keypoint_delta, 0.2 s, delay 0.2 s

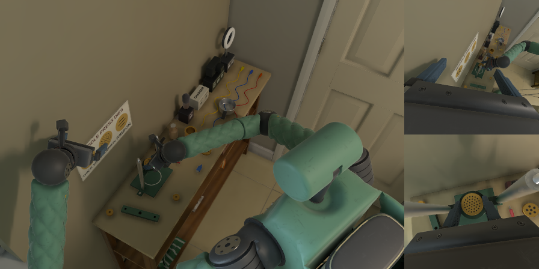R -171 1337 866, -52 81 29, 48 0 88, 48. L -311 906 651, 10 60 79, 97 11 -21, 110. Camera 1467, 3 80 60, 100 -3 0

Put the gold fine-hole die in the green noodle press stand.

R503501499502500505496500494 L500500500500500499500500500
